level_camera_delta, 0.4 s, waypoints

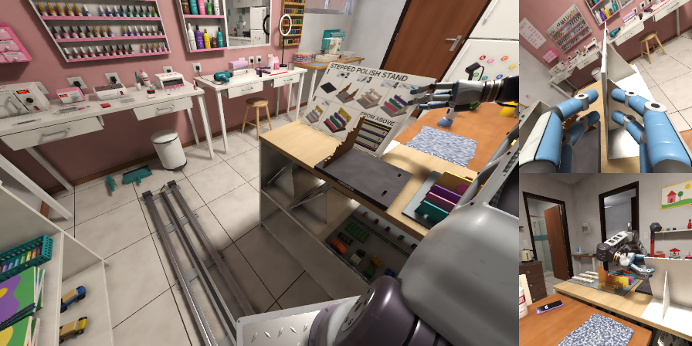R 551 206 637, -72 33 62, 68 50 53, 18, tips 18 -17 146, 18 16 146, -18 16 146, -18 -17 146. Base. Camera 407, 0 66 75, 100 0 0

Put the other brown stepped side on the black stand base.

R511496491500500500508t500495501i500506501m500506501r500494501 B500500500
